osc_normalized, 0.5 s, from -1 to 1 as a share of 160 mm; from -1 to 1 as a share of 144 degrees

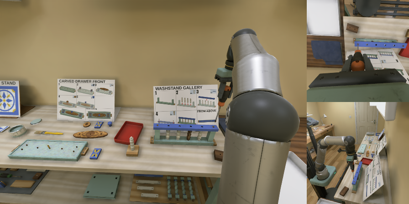R 532 -150 320, 0 0 -100, -12 99 0, 31. Camera 23 154 584, 86 3 -52, 4 -100 0

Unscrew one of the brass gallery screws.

[0.009, -0.001, -0.102, 0.000, 0.000, -0.049, 0.60]
